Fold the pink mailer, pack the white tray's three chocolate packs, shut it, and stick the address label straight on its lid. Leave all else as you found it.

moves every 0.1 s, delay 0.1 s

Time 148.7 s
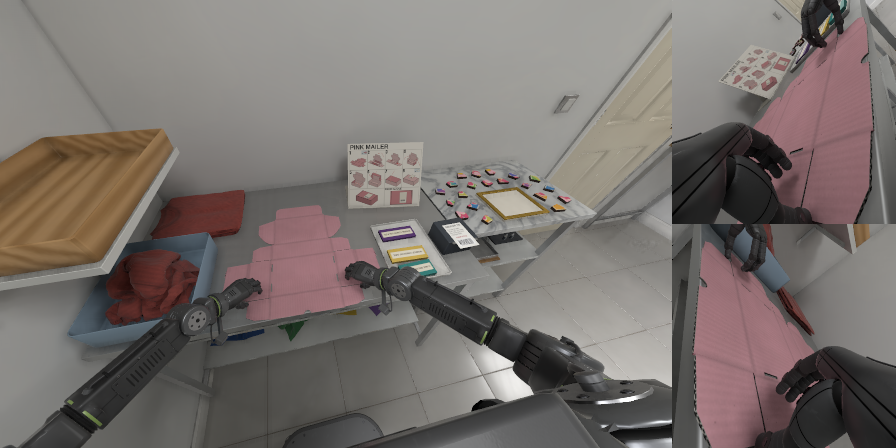C546 R519669346482594531416469546040t513512605i518564605m503564605r490564602l477566592e596614272 L437669331506594534438530428039t513488605i518436605m503436605r490436602l477434592e396612234

R505496477499497501500t505508499 L513495471
R500487484t505509499 L511487482500498499500t507492499
R495479491500499501500t505510499 L511479492
R491474495t506511499 L512474498t507490499
R488475496t507512499 L513474501t507488499
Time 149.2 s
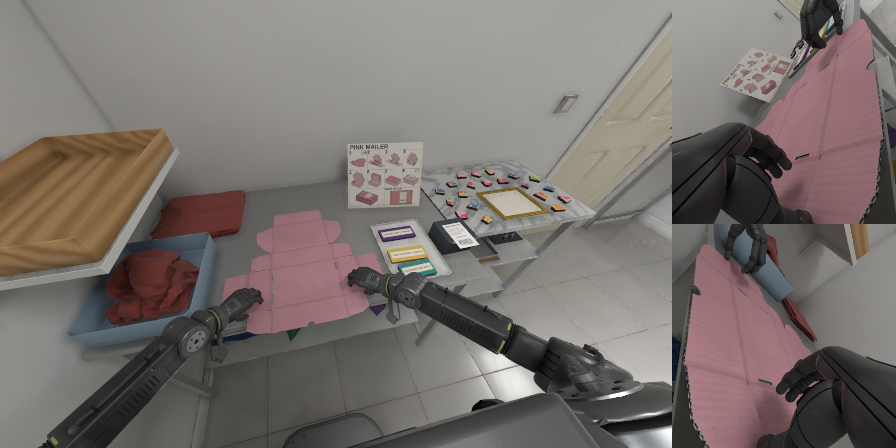C546 R519664340482594530415470543041t510511605i518564605m503564605r490564602l477566592e600612269 L441664324505594534439530426041t512490605i518436605m503436605r490436602l477434592e396613226

R486477496t508513499 L514477501t507487499
R496485498t509514498 L504485500t508486499
R514495502t510515498 L486495496t508486498
R527507506 L473507494t508486498
R529515506 L471515494
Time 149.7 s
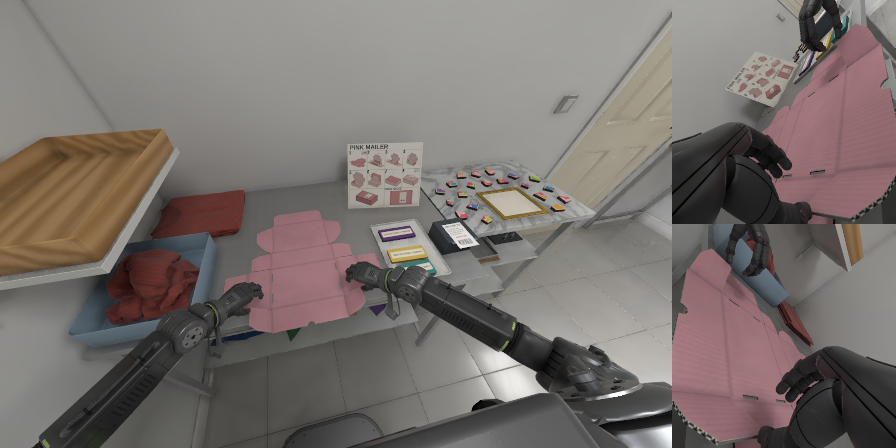C546 R521659340481594529415469544029t518523603i518564605m503564605r490564602l477566592e602610269 L439659324505594534439530426029t518478603i518436605m503436605r490436602l477434592e394611225

R520523504t497496501 L481523495t497504501
R507529500t494491502 L494529497t494509501
R498528498t494491501 L503528499t494509501
R496519498 L505519500
hold
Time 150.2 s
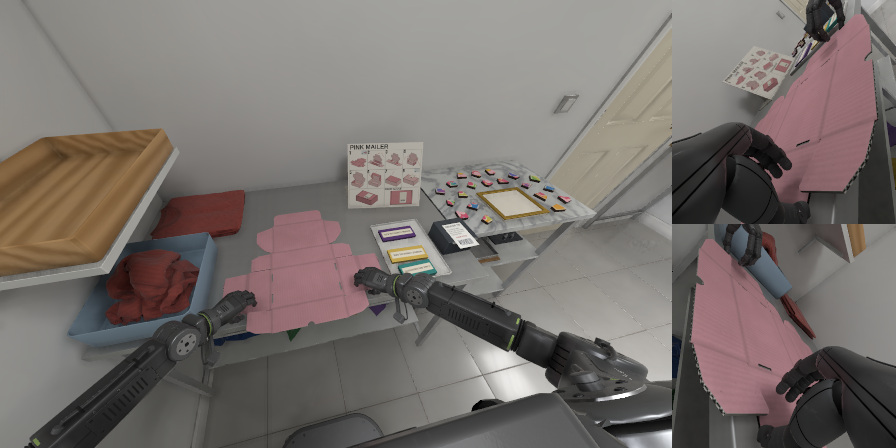C546 R524669341481594529416469544035t514516604i518564605m503564605r490564602l477566592e602609270 L436669323506594534440531426035t513484604i518436605m503436605r490436602l477434592e393611226

Rt499499500 L501502499
hold
hold
R494500496t500498501 L507501499t500502500
R488500493 L513500498t500503501
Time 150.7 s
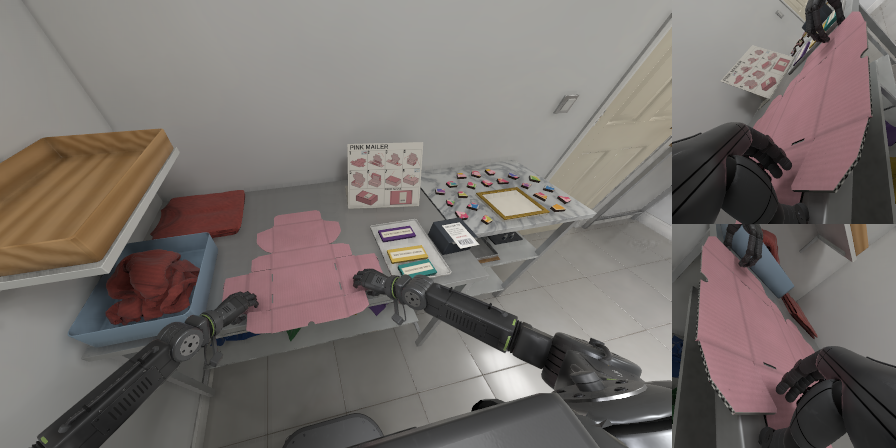C546 R524670341481594530416469544035t512516604i518564605m503564605r490564602l477566592e602610270 L436670323506594534440531426035t512484604i518436605m503436605r490436602l477434592e394611227

R485496492t500498501 L516496498
R486491493 L514490499t502502501
R488485496t502499500 L512485501
R488482496t502500500 L512482502t502500500
R486482496 L514482502
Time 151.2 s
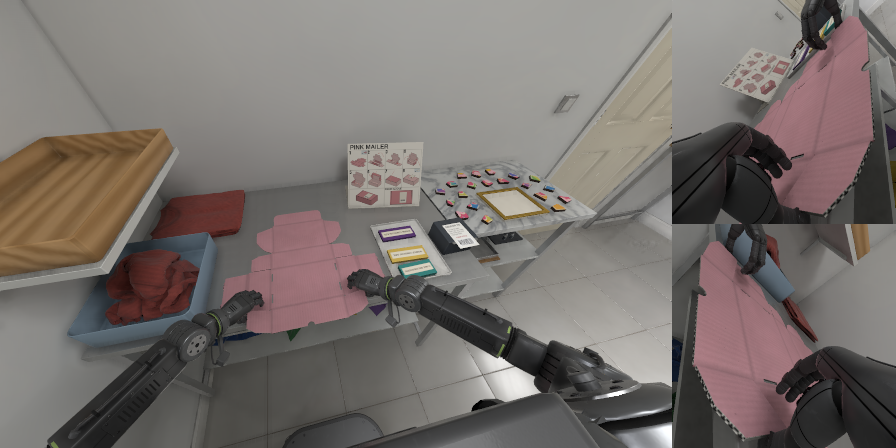C546 R519666339481594529415469544039t511513605i518564605m503564605r490564602l477566592e600613268 L442666323506594534440530426039t511488605i518436605m503436605r490436602l477434592e397614225

R484483495t503502500 L517483503t503498500
R481485495 L519485503t503497500
R479487494t503504500 L522487504t503496500
R476489495 L524489504t503496500
R475491494 L525491505t502496500
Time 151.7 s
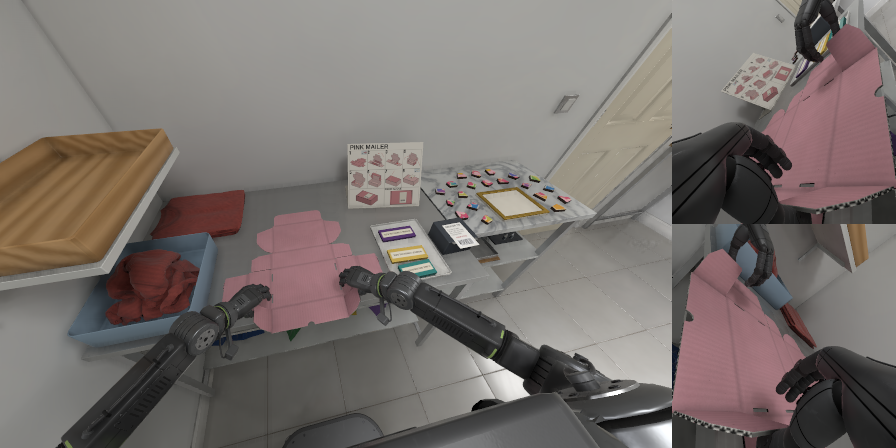C546 R511660337481594529415469544037t513514605i518564605m503564605r490564602l477566592e595617267 L449660325506594534440531426037t513486605i518436605m503436605r490436602l477434592e401618226

R473493494t502503499 L527493505
R473496493 L528496505
R472500493t501502499 L528500505
R473505493 L527505505
R475510493 L526510504
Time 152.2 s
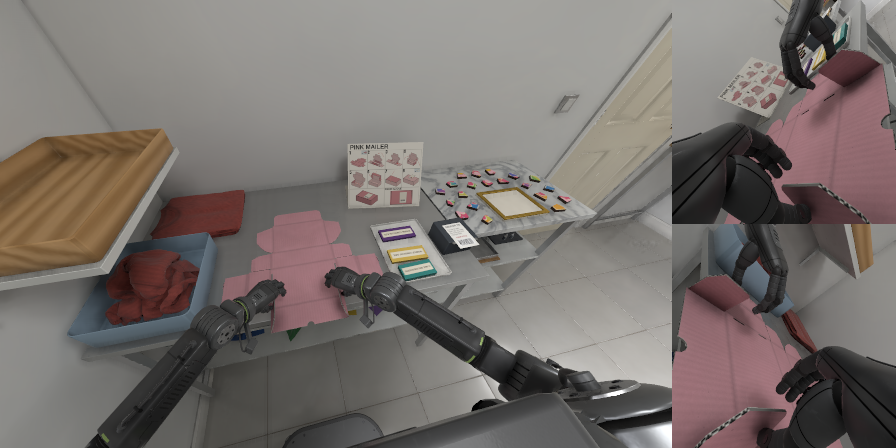C546 R500659335481594529416469544036t514515604i518564605m503564605r490564602l477566592e586623266 L460659327506594534440531426036t514485605i518436605m503436605r490436602l477434592e409623229

R477514494t500502500 L524513504
R481516495 L520517503t500498499
R486519496 L514519502t500499499
R490520497t500501501 L510521501
R493520498 L507520500
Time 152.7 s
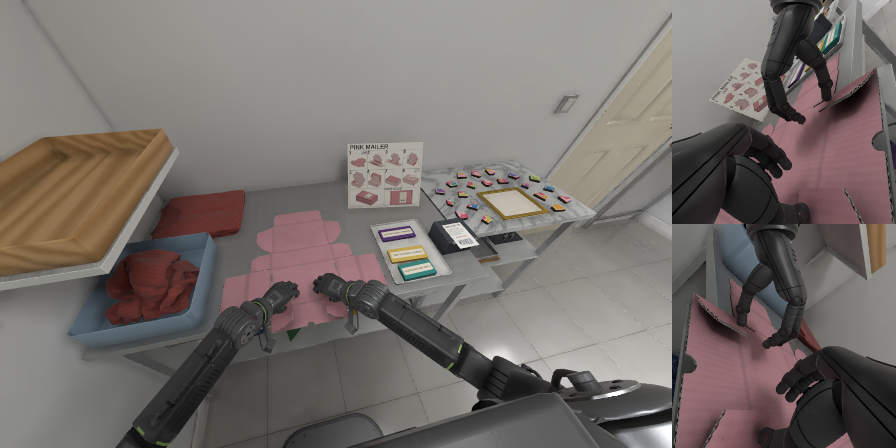C546 R493666333481594529416469544035t513516604i518564605m503564605r490564602l477566592e579626265 L468666328506594534440531426035t513484604i518436605m503436605r490436602l477434592e417627231

R496514498t500500501 L505514499
R499508499t501500500 L501508499
R504496504 L496496502t503502501
R508483509t506497501 L489482506t506504502
R512472517t506496501 L482471511500500499500t506505502
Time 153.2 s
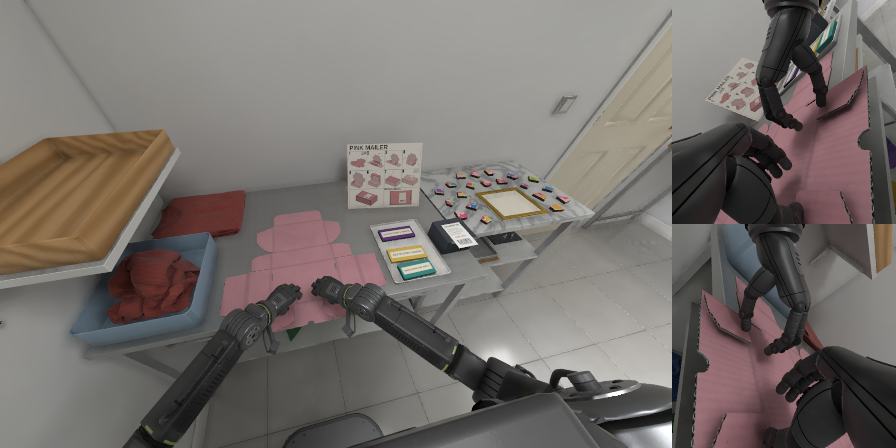C546 R493666334481594529415469544034t512517604i518564605m503564605r490564602l477566592e579626266 L468666329505594534440530426034t512483604i518436605m503436605r490436602l477434592e417627232

R514466523e512489518 L477466515t503504501
R517471533t502498500 L471472523
R520480543t499499500 L464480532t499500500e480483527
R525491554t498500500 L456491540t498499500e481480532
R528500560 L451499544e482478533
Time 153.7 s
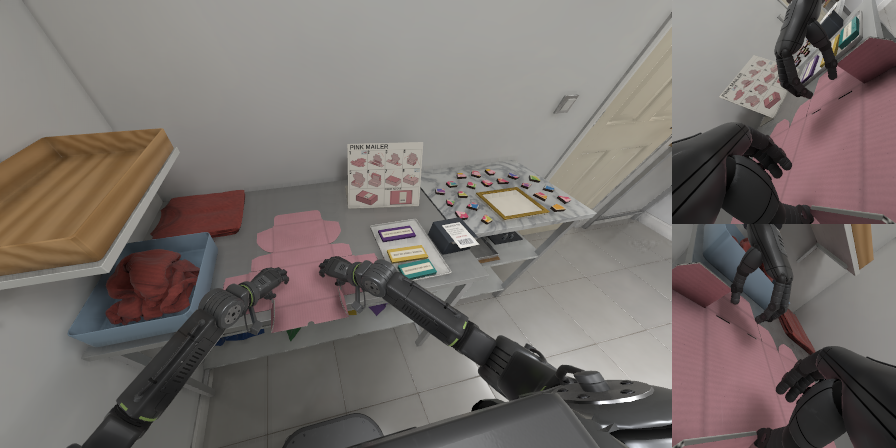C546 R500656348481594529415469543037t514514605i518564605m503564605r490564602l477566592e583620277 L456657339506594534440531427037t514486605i518436605m503436605r490436602l477434592e408621240

R529506561 L449505544e485478534
R529509559 L450510542e492480535
R526513556 L453513540e500484536
R524515553 L457516539e509487538
R521518552 L460518539e518490541
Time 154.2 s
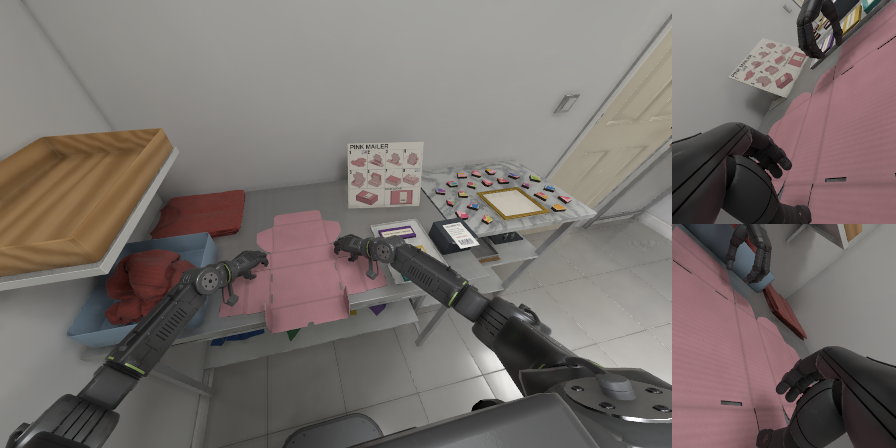C546 R511661372481594529415469543037t513515605i518564605m503564605r490564602l477566592e581612290 L436661356506594534440531427037t513485605i518436605m503436605r490436602l477434592e406613254

R519518548 L463518536e525490543
R513514533 L475513525
hold
L497502502
hold
